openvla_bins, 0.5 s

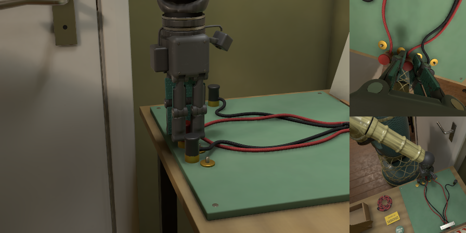R 16 14 774, 2 94 35, 27 33 -90, 20. Camera 323, -2 -93 -36

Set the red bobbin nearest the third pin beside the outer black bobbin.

128 122 126 129 129 128 19
